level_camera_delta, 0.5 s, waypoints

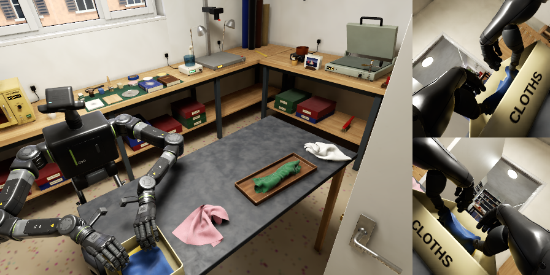R -332 753 455, 58 71 -39, 64 -70 -32, 23, tips 14 27 125, 21 65 125, 4 65 126, -12 65 121, -27 66 109. L -258 753 510, 28 72 -64, 6 65 76, 23, tips 14 -27 124, 21 -64 125, 4 -66 125, -12 -65 122, -28 -65 109. Base. Camera 823, -4 54 84, 100 8 0

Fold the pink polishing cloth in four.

R498497503500500500497t500502500i500500500m500499500r500500500l500500500 L498497502500500500497t500498500i500501500m500501500r500500500l500498500 B500500500
